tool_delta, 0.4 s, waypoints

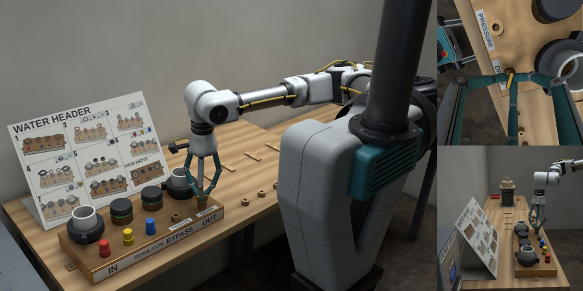R -35 704 1028, 0 100 1, 7 -1 100, 8, tips 0 -11 199, 9 6 199, -3 9 200. Base. Camera 787, 1 47 88, 100 -1 0

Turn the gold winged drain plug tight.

R500498483501500431515t500491500i510505500m486504499 B500500500
